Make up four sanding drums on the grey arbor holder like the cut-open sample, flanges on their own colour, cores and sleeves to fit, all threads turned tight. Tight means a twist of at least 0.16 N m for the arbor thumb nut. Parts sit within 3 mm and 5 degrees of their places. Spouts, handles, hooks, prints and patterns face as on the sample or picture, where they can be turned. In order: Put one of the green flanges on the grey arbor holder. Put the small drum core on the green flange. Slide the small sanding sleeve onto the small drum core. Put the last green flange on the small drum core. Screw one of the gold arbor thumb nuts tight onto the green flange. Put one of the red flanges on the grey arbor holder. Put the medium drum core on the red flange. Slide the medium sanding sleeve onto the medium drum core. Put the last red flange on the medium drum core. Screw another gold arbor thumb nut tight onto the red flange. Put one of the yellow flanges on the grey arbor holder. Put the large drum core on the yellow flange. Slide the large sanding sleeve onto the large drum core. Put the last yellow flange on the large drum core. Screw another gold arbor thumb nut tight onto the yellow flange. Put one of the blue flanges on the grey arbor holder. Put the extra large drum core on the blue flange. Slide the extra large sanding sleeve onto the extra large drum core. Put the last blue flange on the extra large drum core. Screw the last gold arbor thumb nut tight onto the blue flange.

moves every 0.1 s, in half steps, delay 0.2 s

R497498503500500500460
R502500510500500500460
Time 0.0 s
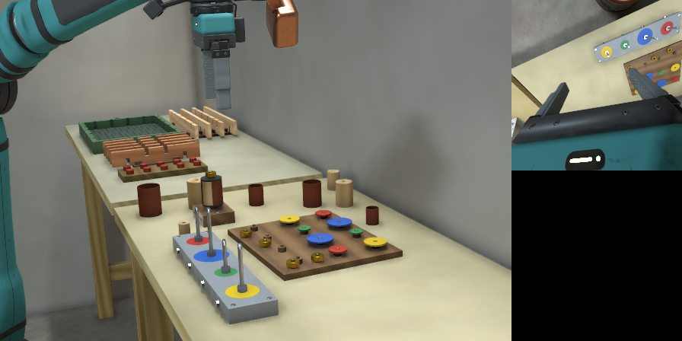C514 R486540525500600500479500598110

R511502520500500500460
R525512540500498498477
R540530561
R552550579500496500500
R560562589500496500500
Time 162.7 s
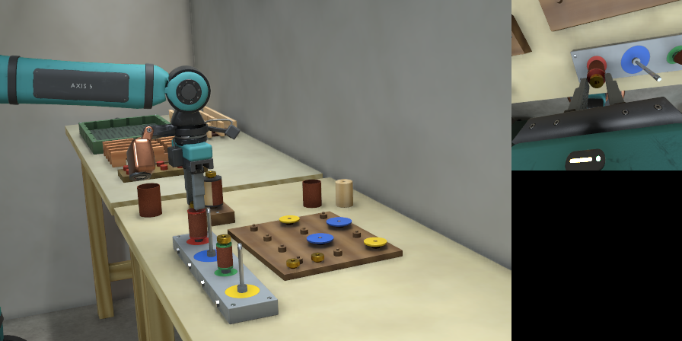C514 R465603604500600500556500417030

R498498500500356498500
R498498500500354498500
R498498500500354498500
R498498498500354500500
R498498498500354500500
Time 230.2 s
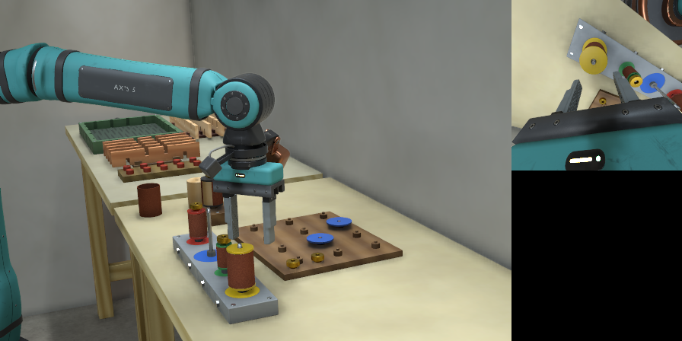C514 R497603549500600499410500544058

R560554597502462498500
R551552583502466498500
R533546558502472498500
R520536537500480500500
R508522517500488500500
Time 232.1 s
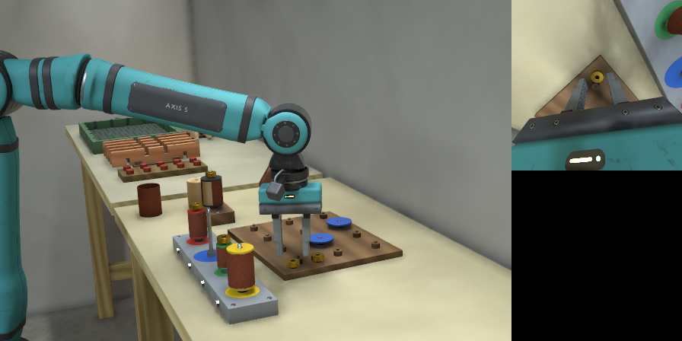C514 R512620571500600500401500510037

hold
hold
R498498500500500500462
hold
hold
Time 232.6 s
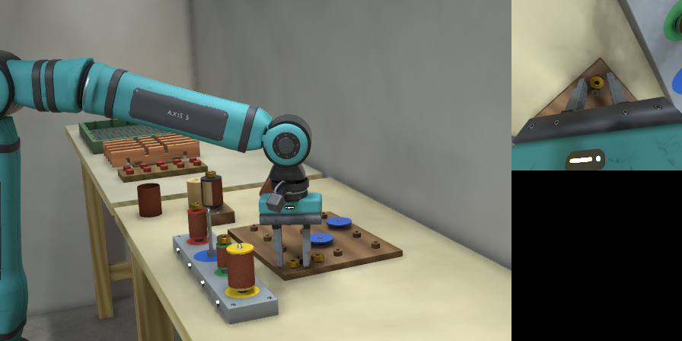C514 R512624571500600500401500510033

hold
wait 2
R498488500500488498500
R498476498500474498500
R491456488500460500500
R482440475500454500500
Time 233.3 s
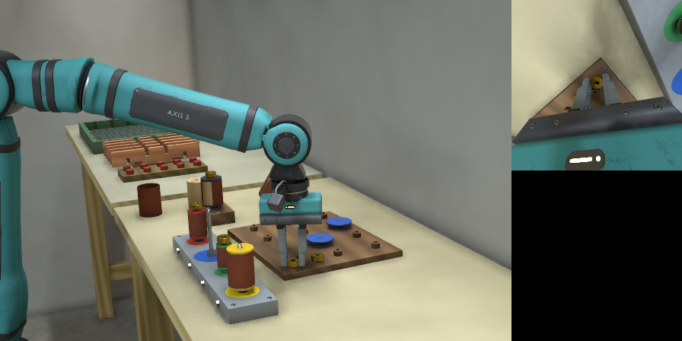C514 R512623571500600500400500504022

R468430456500452500500
R457426442500450500500
R450424431500450500500
R449428425498450500500
R448432421498450500500
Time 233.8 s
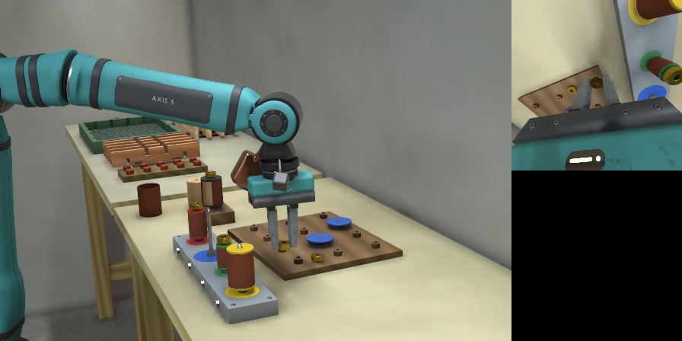C514 R506610562501600500405501470022

R446434420498450500500
R444440420498450502500
R444446422498450502500
R450464429498450500500
R458482439498452500500
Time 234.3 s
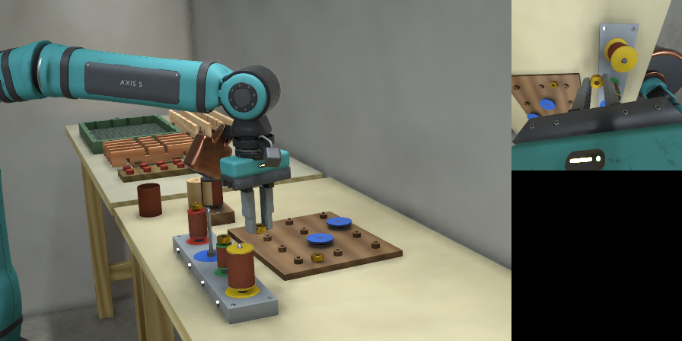C514 R496597546500600500422501438022

R470502457498456500500
R483512477498462500500
R492512490498474500500
R496506499
hold
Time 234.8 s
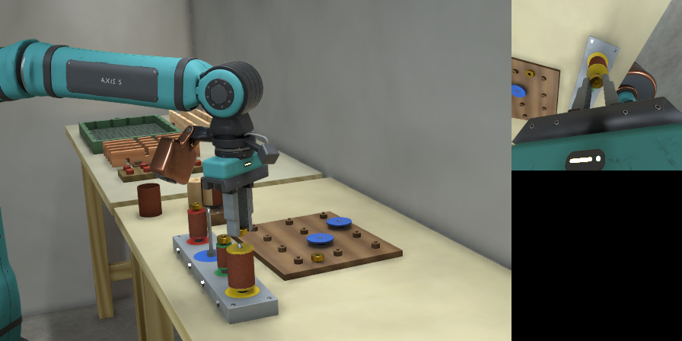C514 R490597537500600500444500417022

hold
hold
R498502500
R497508503
R497512503
R497512503
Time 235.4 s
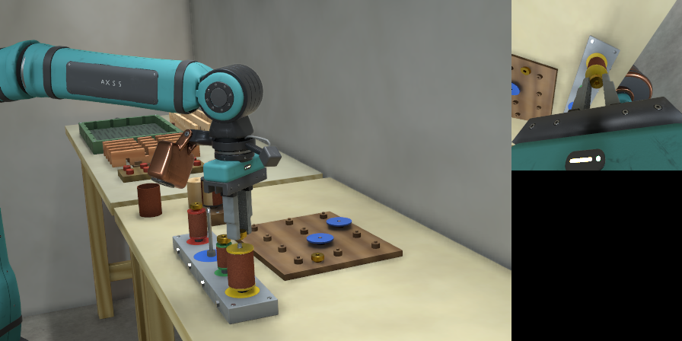C514 R490598537500600500445500416022

hold
R498502500
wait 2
R498500500500546500500
R498500500502592500500
R498500500502630500500
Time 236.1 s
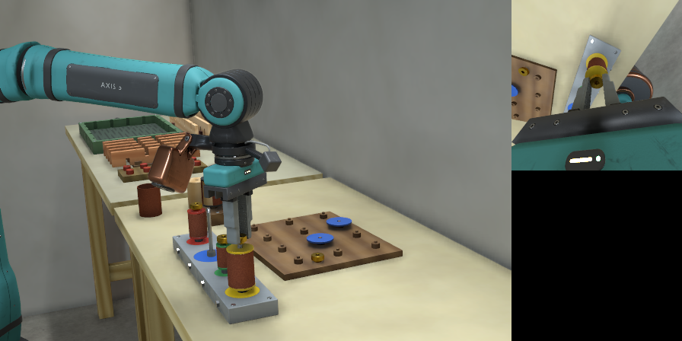C514 R490599537500600500445500417022

R498500500502642500500
R498500500502646500500
R498500500500646500500
R498500500500646498500
R498500500500646498500
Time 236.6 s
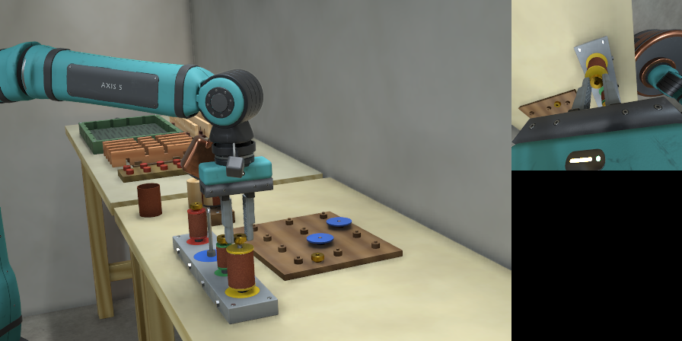C514 R490599537500600500400500492022

R498500500502646498500
R498500500502646498500
R498500500500648498500
R498500500500648498500
R498500500500648498500
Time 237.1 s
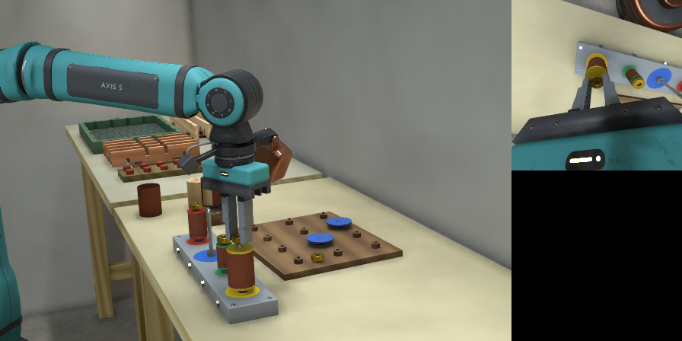C514 R490599537500600500443500582022

R498500500500646498500
R500500500500646498500
R500498500500646498500
R500498500500646498500
R500498500500646498500
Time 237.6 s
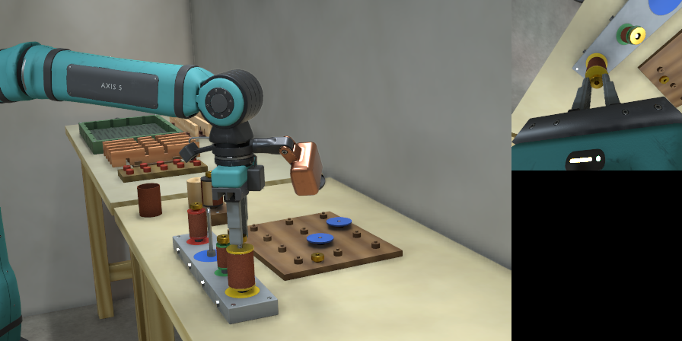C514 R490599537500600500542500591022

R498498500500648498500
R498498500500648500500
R498498498500648500500
R498498498500646500500
R498498498500644500500
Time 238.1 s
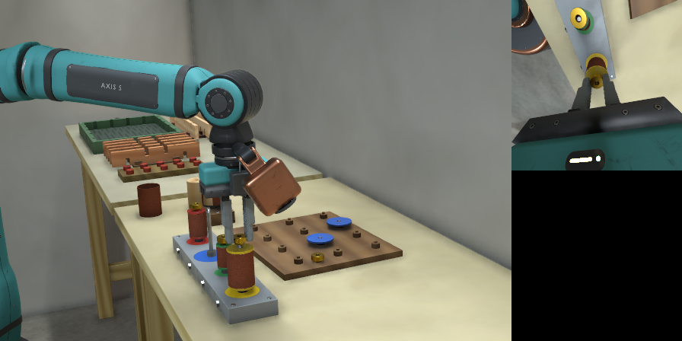C514 R490599538500600500600500508022

R498498498500644500500
R498498500500646500500
R498498500500646500500
R498498500500646500500
R498498500500638500500
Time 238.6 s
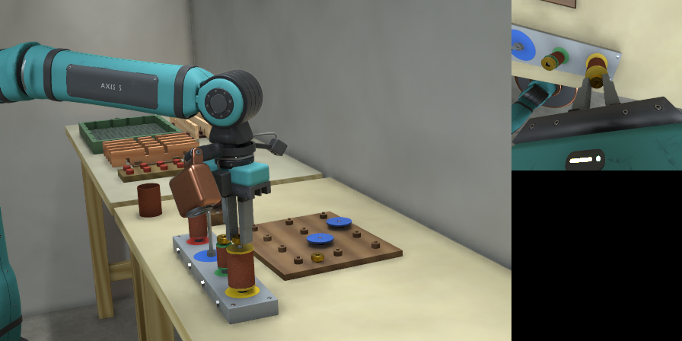C514 R490599537500600500557500418022

R498498500500598500500
R498498500500554500500
hold
hold
hold
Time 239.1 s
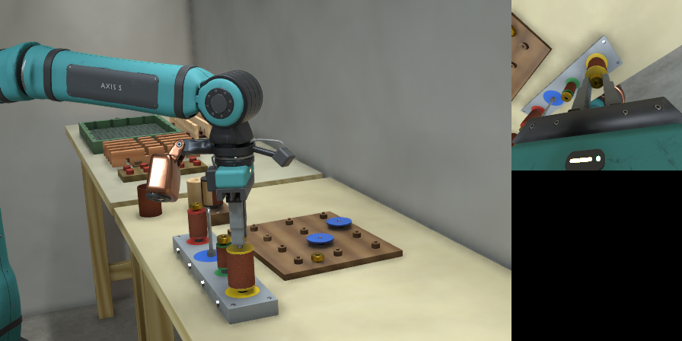C514 R490599537500600500487500401022

hold
R496498501500454500510
R496498501500406500508
R498498500500370500500
R498498500500358500500
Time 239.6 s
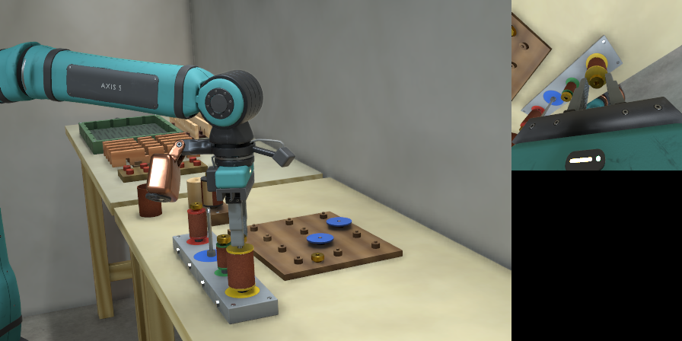C514 R490599537500600500506500400030

R498498500500356500500
R498496500500354498500
R498496500500354498500
R497496503498354498500
R497498503498356498500
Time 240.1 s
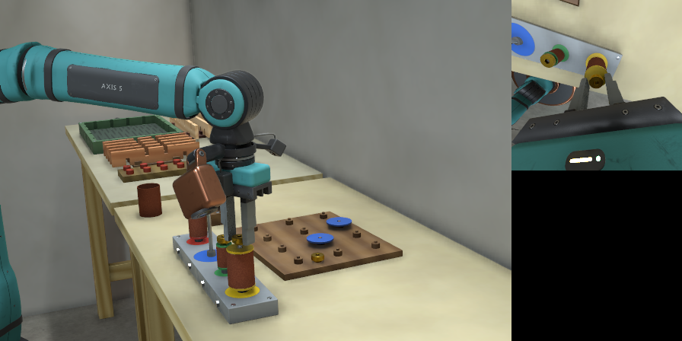C514 R490599537500600501589500454030

R497498503498356498500
R498498500500356500500
R498498500500354500500
R498498500500354500500
R498496500500354498500
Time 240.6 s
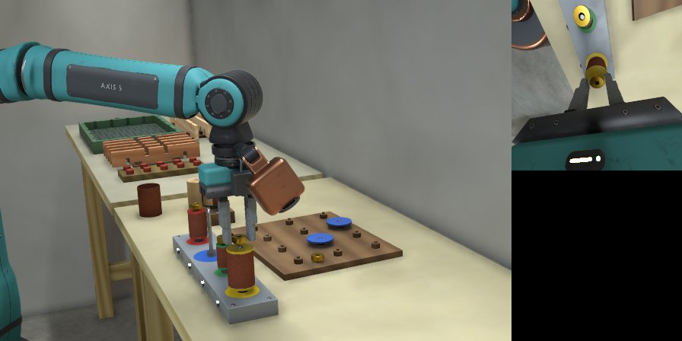C514 R490599537500600500585500553030

R496496501500354498500
R496498501500356500500
R498498502500356500500
R498498502500356500500
R498498502500354500500
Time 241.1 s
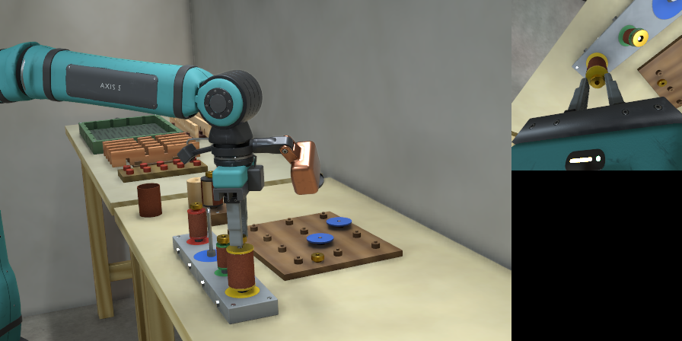C514 R490599537500600500497500600030

R498498500500354500500
R498498500500354500500
R498498500500354500500
R498496500500354500500
R496496501500356500500
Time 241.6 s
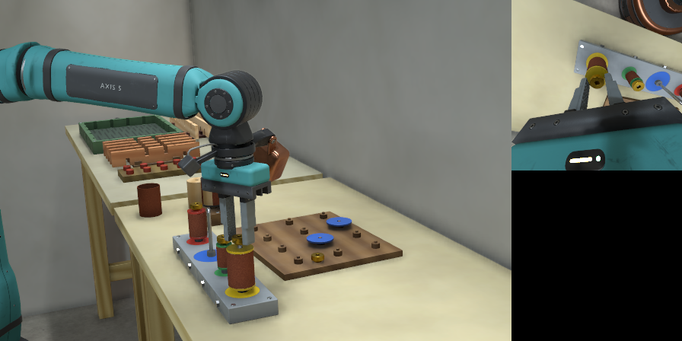C514 R490600537501600500412501547030

R498498500498356500500
R498498500498356500500
R498498502498354500500
R498498502498370502470
R498498502500446502500
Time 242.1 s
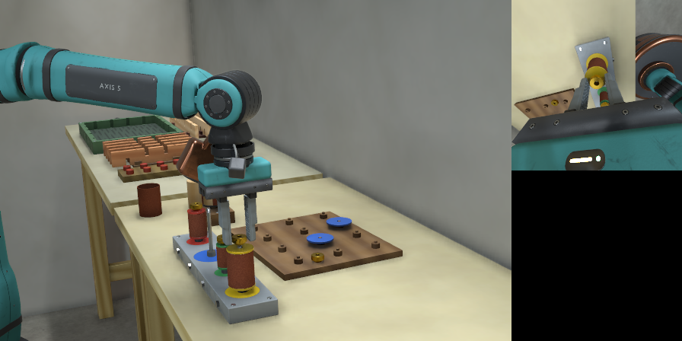C514 R490599537501600500415501447030

R496498501500536502500
R496498501500606500500
R496498501500636500500
R496498501500644500500
R498498500500646500500
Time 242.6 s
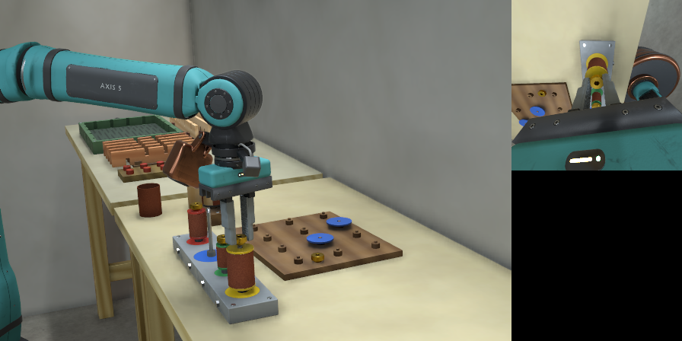C514 R490599537501600500408500462022

R498498500500646500500
R498498500502646500500
R498498500502646500500
R498498500502646500500
R498498500502644500500
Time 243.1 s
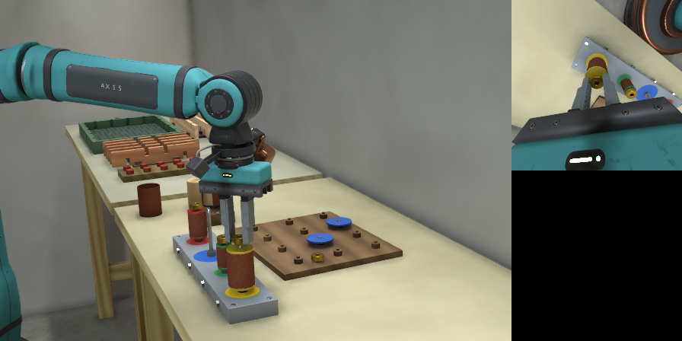C514 R490600537500600500421500561022

R498498500502644500500
R498498500502644500500
R498498500502646498500
R498498500502646498500
R500498500502646498500
